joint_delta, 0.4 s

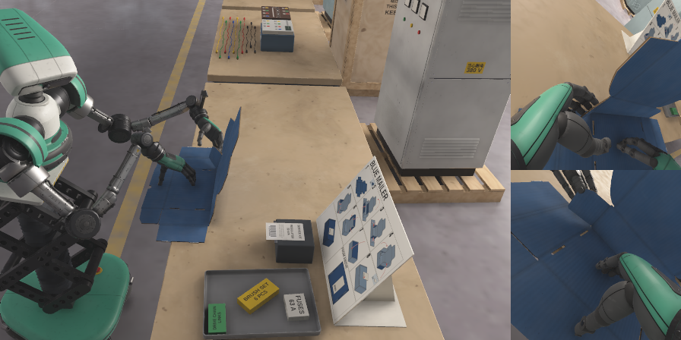R joints 47 13 -47 111 16 -96 40, 495 20 17, -1 0 -100, 97 23 -1, 96, tips 15 -10 124, 21 104 125, 4 104 125, -12 105 122, -28 102 103. L joints 41 22 0 83 74 -80 43, 603 166 78, -15 -95 -29, -92 2 39, 61, tips 15 -12 124, 21 -87 125, 4 -87 125, -13 -84 121, -27 -85 109. Torso joints 204. Base. Camera 744 -1351 1012, 2 83 -56, 100 0 4

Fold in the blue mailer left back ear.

R500494502470519500490500t500499500i500500500m502511500r500500500 L385454505653457606497498t500503500i500504500m500504500r500499500l500498500 B500500500
